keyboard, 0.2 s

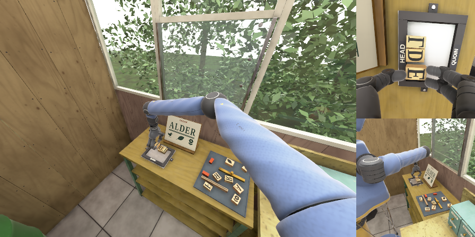R -179 755 678, 0 100 0, -47 0 -88, 41, tips 0 -32 159, 15 32 160, -15 32 161. Camera 1663, 0 58 81, 100 0 0

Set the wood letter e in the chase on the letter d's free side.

> d1 f4 k1 e1 x15
